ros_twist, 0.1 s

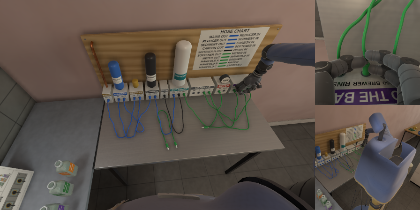R 781 -778 91, 5 7 -100, 7 99 8, 0, tips 0 -14 159, 15 4 161, -15 12 160. Base. Head -9 51. Camera 128 -22 890, 62 -9 -78, -16 -99 -1

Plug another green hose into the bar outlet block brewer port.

twist: {linear: {x: -0.026, y: -0.002, z: -0.002}, angular: {x: 0.00, y: 0.00, z: 0.00}}
gripper: {position: 0.000}
thumb: {thumb_x: 0.000, thumb_y: 0.000, thumb_z: 0.000}
index: {index_x: 0.000, index_y: 0.000, index_z: 0.000}
middle: {middle_x: 0.000, middle_y: 0.000, middle_z: 0.000}
cmd_vel: {linear: {x: 0.000, y: 0.000}, angular: {z: 0.00}}
head: {pan: 0.00, tilt: 0.00}
